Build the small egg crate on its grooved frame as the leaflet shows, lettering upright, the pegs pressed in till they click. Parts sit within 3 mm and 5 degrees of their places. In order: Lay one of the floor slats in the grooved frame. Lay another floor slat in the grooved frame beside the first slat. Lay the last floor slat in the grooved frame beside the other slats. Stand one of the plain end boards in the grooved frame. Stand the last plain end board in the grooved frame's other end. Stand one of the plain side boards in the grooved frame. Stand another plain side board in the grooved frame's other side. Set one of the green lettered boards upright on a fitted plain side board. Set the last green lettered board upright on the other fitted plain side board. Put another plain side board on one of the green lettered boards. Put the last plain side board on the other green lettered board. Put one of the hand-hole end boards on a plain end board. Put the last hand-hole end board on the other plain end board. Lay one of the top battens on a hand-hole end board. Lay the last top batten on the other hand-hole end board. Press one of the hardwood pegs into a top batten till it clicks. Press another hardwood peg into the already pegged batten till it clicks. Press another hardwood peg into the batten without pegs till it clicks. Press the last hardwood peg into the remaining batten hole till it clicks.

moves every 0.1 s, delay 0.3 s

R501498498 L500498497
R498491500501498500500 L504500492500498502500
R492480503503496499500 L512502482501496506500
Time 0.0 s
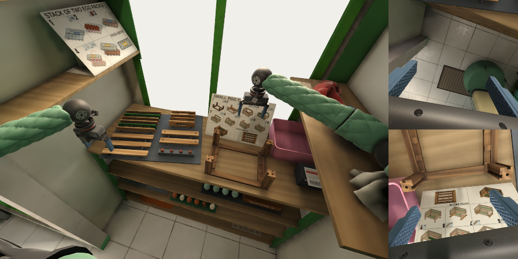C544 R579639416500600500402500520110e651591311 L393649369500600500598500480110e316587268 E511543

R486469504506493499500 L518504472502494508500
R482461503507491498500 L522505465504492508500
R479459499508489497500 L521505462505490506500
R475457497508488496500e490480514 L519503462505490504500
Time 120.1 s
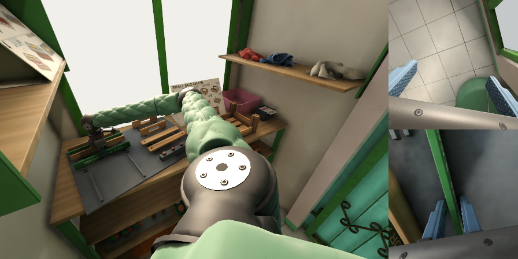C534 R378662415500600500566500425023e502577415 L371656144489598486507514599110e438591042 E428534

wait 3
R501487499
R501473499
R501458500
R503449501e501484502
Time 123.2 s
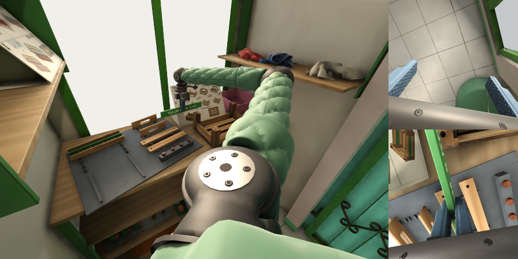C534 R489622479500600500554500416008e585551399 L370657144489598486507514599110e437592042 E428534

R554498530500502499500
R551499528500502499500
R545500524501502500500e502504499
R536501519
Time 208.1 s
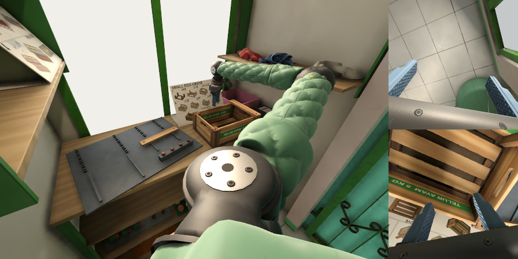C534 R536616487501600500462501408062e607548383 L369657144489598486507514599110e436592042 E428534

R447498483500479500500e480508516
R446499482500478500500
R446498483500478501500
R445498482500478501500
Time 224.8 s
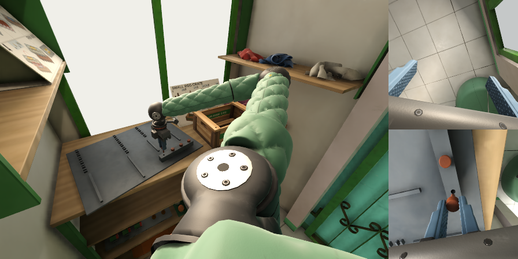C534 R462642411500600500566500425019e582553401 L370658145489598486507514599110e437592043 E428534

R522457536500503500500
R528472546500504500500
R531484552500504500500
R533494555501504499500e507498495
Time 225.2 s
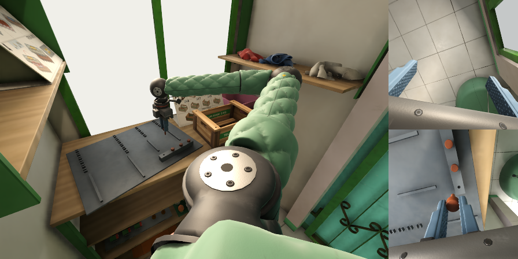C534 R466619418500600500565500424019e590551397 L370657145489598486507514599110e437592043 E428534

R533498555501505499500e505502497
R534498556501506500500e503501498
R533498554501505500500e500500500
R534499555501505500500e497501502
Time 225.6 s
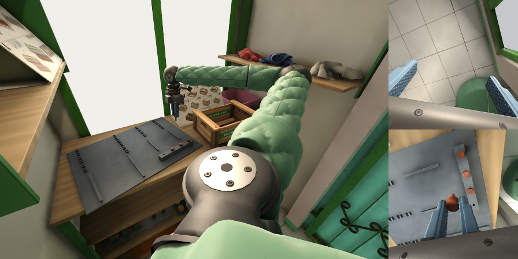C534 R478612440500600500561500420019e595549393 L370657145489598486507514599110e437592043 E428534

R531499553501504500500e493501505
R531499553501504500500e490501507
R527500545501504500500e491500506
R523501537501503500500e491502506
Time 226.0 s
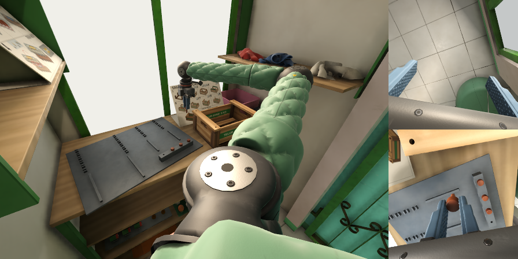C534 R494612467500600499553500415019e596549392 L369657144489598486507514599110e437592042 E428534

R517503526e491502506
R511505517501501499500e492502505
R506504508e494501504
R502501503e497502502
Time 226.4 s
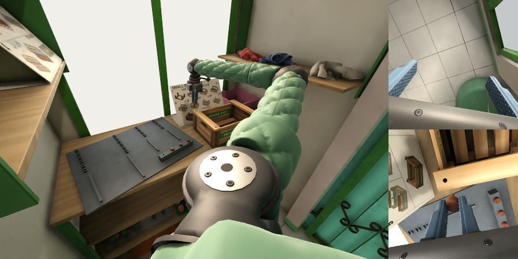C534 R504612484499600499550500413019e593550394 L369657144489598486507514599110e437592042 E428534

Re497502502
hold
hold
R500503498
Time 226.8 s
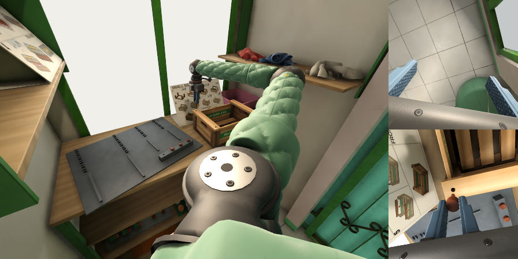C534 R507615489500600500549500413019e591551395 L369657144489598486507514599110e437592042 E428534

R500509498
R500511499
R500509499
R500507499
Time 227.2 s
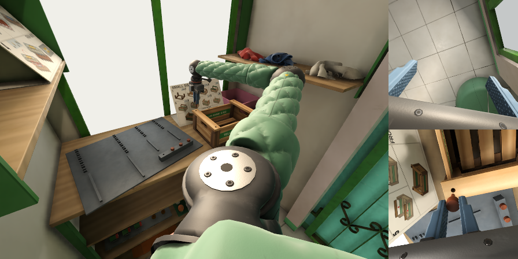C534 R507615489500600500549500413019e591550395 L369657144489598486507514599110e437591042 E428534

R500505498
R500505498
R501505499
R501505499
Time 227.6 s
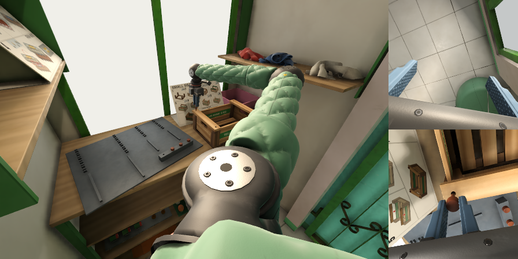C534 R507621489500600500549500413019e591550396 L369657144489598486507514599110e437591042 E428534

R500504498
R500504498
R500505499
R500506499
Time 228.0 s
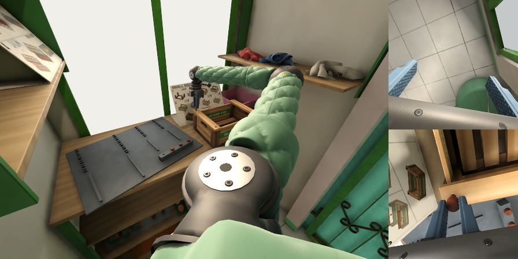C534 R507624489500600500549500413019e590550396 L369657144489598486507514599110e437591042 E428534

R500506499
R500507499
R500509499
R500510499
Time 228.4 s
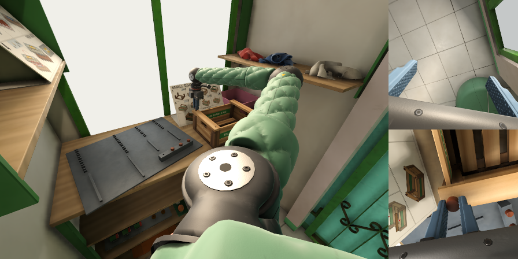C534 R507626489500600500549500413019e590550396 L369657144489598486507514599110e437592043 E428534

R500511499
R500509499
R501507499
hold
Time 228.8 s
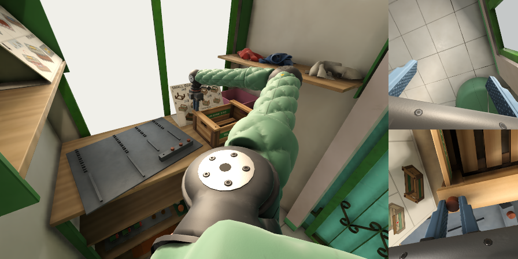C534 R507628489501600500549500413019e589551397 L369657145489598486507514599110e437592043 E428534

R501505499
R501503499
R501501499
R501499499
R501497499
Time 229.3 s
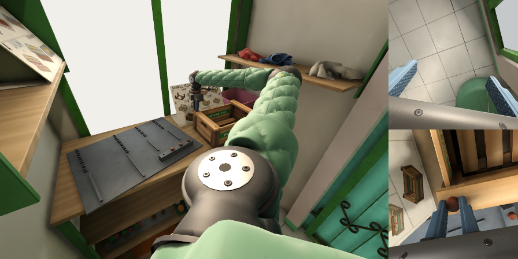C534 R507629489500600500549500413019e589551397 L369657145489598487507514599110e437592043 E428534

hold
hold
R501498499501500501515
R501496499
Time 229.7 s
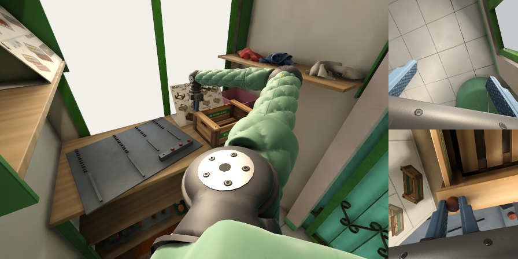C534 R507629489500600500549500413019e589550396 L369657145489598486507514599110e437592042 E428534

R500484498500500500500
R499471495500500500520e502501499
R491469480500499500500e507502496
R483475463500498500500
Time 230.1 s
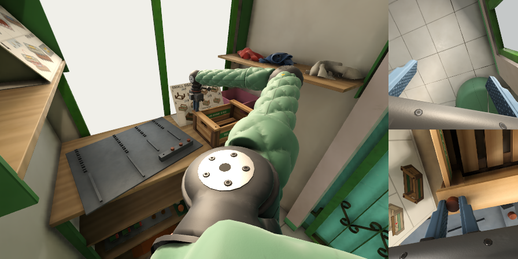C534 R507629489500600500549500413021e590550396 L369657144489598486507514599110e437591042 E428534

R477483451500496500500
R474492445500495500500
R472496443500494500500e507500495
R472498443499494500500
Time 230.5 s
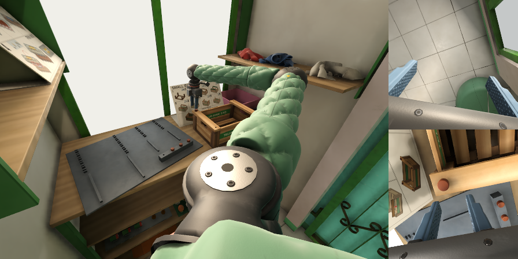C534 R503619481500600500550500413041e594551393 L369657144489598486507515599110e437592042 E428534

R472499442499494500500
R473500443499494500500
R473502443499495500500e496501503
R474506444499495500500e494504505
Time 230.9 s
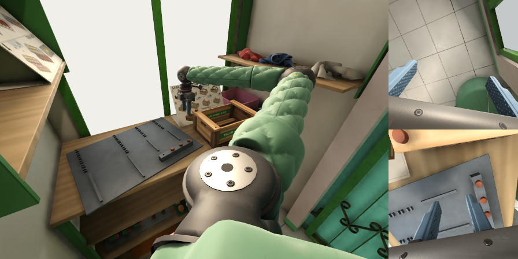C534 R491616457500600501557501418041e598549391 L369657144489598486507514599110e437592043 E428534

R477518450499496500500e491504507
R481530460499497500500e488502509
R488536474e487503509
R494534486500499501500e489501507
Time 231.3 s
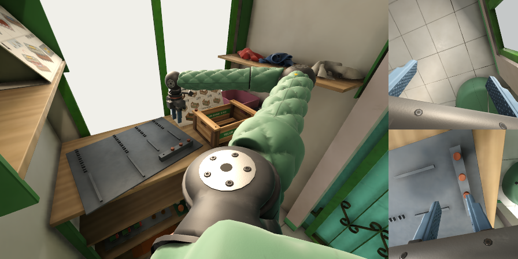C534 R479618434500600501563500423041e597549392 L370657145489598486507514599110e437592043 E428534

R498527493500499501500e492501505
R500517497e494501504
R501508499e495502503
hold
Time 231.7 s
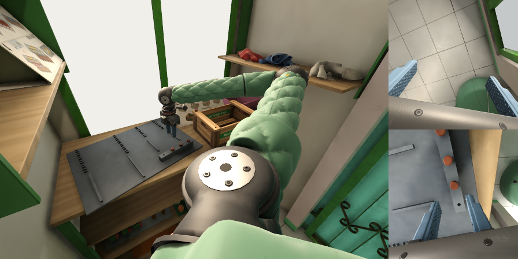C534 R473633422500600500566500425041e593550395 L370657145489598486507514599110e437592043 E428534

hold
hold
R501511499500500500497
R501525499
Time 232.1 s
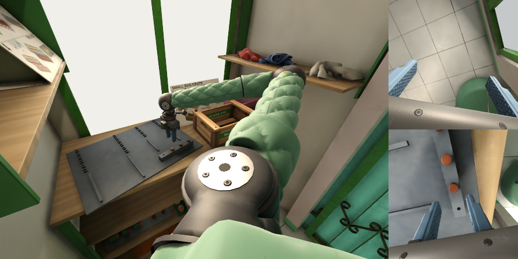C534 R473638421500600500566500425041e592550395 L370657145489598486507514599110e437592043 E428534

R501531499
R501529499
R501524499
R501517499
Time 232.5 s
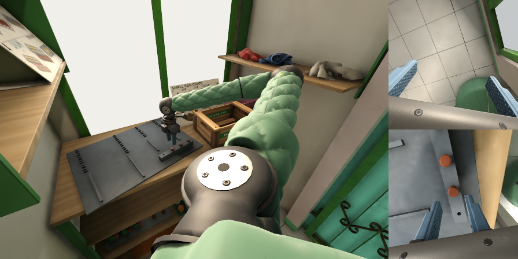C534 R473645421500600500566500425038e590550396 L370657145489598486507514599110e437592043 E428534

R501511498e496504503
R500505498
hold
R501499499
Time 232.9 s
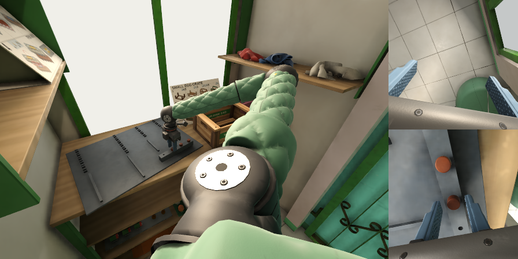C534 R473655421500600500566500425038e587550398 L370657145489598486507514599110e437592042 E428534

R501499499500500500463
hold
hold
hold
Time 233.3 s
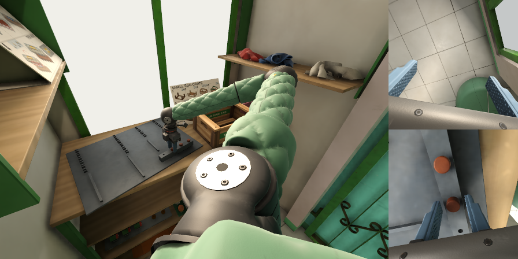C534 R473656421500600500566500425038e586551399 L370657145489598486507514599110e437592043 E428534

hold
hold
hold
hold
hold
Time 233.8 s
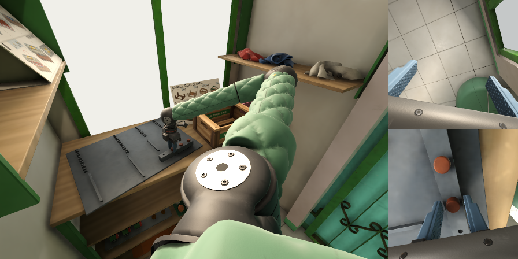C534 R473656421500600500566500425034e586551399 L370657145489598486507514599110e437592043 E428534

hold
R500486499
R501472499
R502459499
R503451499e513499492
R507441501500501500500e517501489
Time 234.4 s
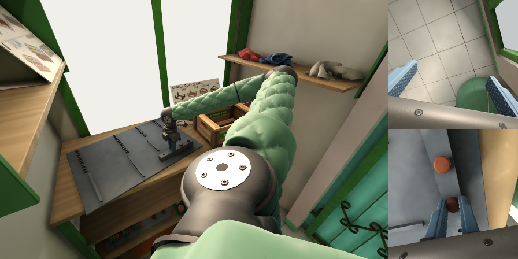C534 R473654421500600500566500425019e587551398 L370657144489598486507514599110e437592042 E428534

R514439503
R526442507500502500500
R538449511500503500500e531494476
R551464514500505500500e534495471
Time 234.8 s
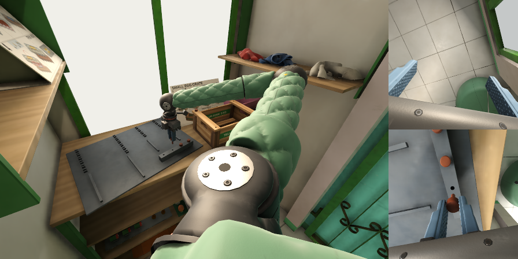C534 R474634421500600500566500425019e594549394 L370657145489598486507514599110e437592043 E428534

R558480516500506500500e536493467
R562491518500507499500e534491466
R563496518500507499500e533494465
R560499517500507500500e529497467
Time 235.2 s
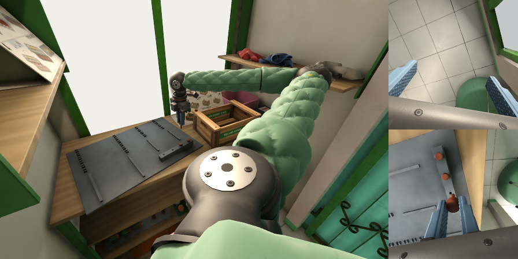C534 R490614426500600500562500422019e608547383 L370657145489598486507514599110e437592043 E428534

R557500516500506500500e524495470
R550501514500505500500e519497475
R539503511500504499500e513497482
R527505507e508499489
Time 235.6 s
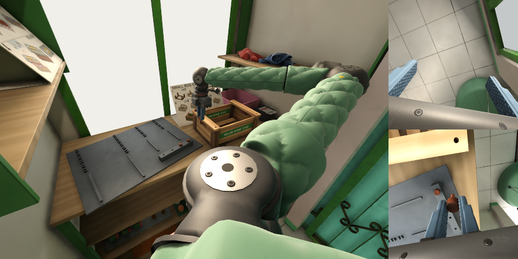C534 R515612434500600500554500416019e622544367 L369657145489598486507514599110e436592043 E428534

R516505504501501500500
R507503501
hold
R501498499
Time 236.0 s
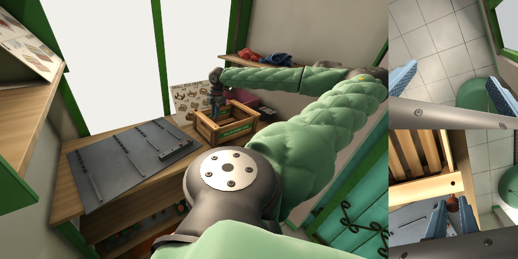C534 R532613439500600499549499413019e628543359 L369657145489598486507514599110e436592043 E428534

hold
R501499499
R501504498
R501509498
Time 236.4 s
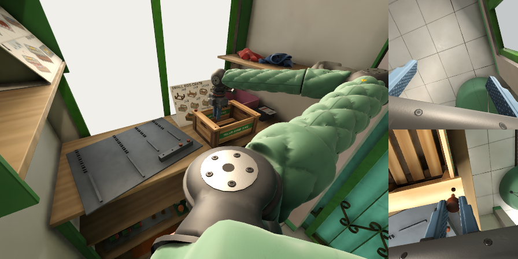C534 R534615440500600500549500413019e629544358 L369657145489598486507514599110e436593043 E428534

R500510499
R500509499
R501508499
R501506499
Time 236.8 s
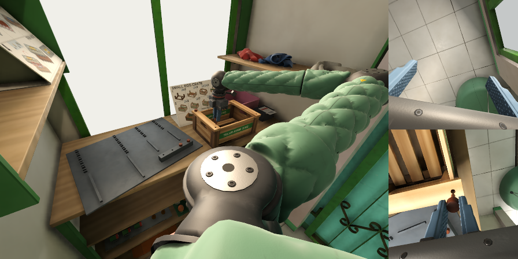C534 R534618440500600500549500413019e629544358 L369657145489598486507514599110e436592043 E428534

R501505499
R501505499
R500505498
R500505498e499505502
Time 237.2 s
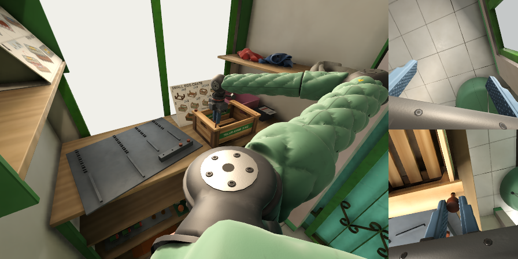C534 R534621440500600500549500413019e628544358 L369657145489598486507514599110e436592043 E428534

R501505499
R501505499
R501506499
R501507499
